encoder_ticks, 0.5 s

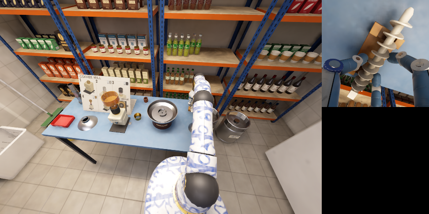R joints 19 69 -4 42 3 69 -90, 661 -230 42, 0 -1 -100, 37 93 -1, 40, tips 0 -23 147, 25 17 147, -25 17 147. Torso joints 530. Base. Camera 19 139 753, 67 -10 -74, -14 -99 0
2268,2834,2003,2526,2087,2831,1021,40,0,-23,147,25,17,147,-25,17,147,530,0,0,2048

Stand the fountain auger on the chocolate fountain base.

2264,2782,1995,2496,2101,2974,1109,25,0,-8,141,20,7,144,-20,7,144,530,0,0,2048
